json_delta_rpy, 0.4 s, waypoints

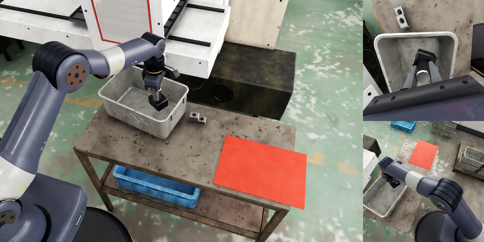R 241 593 169, 0 0 -100, 6 -100 0, 30. Camera 559 -89 943, -19 59 -78, 95 30 -1

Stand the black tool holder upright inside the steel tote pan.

{"arm": {"position": {"x": -1.0, "y": 2.3, "z": -74.2}, "rotation": {"roll": 0.2, "pitch": 0.0, "yaw": -0.1}, "grip": 0.00}}
